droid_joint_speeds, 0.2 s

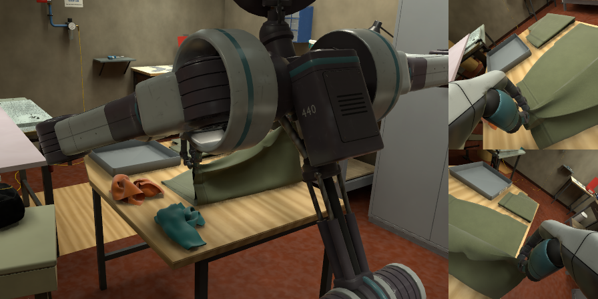R joints 99 89 -74 117 -106 62 -149, 605 -494 957, -15 1 -99, 99 0 -15, 0, tips 23 54 151, 30 71 155, 7 65 152. L joints 95 25 -82 117 41 -96 85, 613 -76 857, -15 0 -99, -99 0 15, 0, tips 24 -52 151, 31 -70 155, 6 -65 152. Torso joints 421. Base. Camera -604 647 1372, 78 -54 -31, -56 -83 3

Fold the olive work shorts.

[0.03, -0.35, 0.08, -0.38, 0.03, 0.19, -0.11, 1.00, 0.000, 0.000, 0.000, 0.000, 0.000, 0.000, 0.000, 0.000, 0.000, 0.07, -0.02, 0.02, -0.22, 0.13, 0.11, -0.14, 1.00, 0.000, 0.000, 0.000, 0.000, 0.000, 0.000, 0.000, 0.000, 0.000, -0.002, 0.000, 0.000, 0.00]
